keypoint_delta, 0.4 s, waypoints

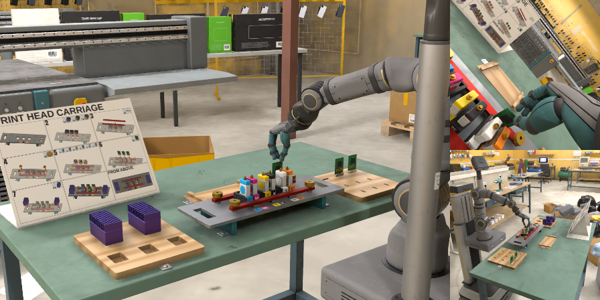R 141 426 1500, -3 100 9, -62 -9 78, 7, tips 13 30 104, 20 49 105, 5 50 105. Base. Camera 1390, 0 26 97, 100 1 0

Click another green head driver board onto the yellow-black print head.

R616506564511500482499501500t500494500i500505500m500505500 B500500500
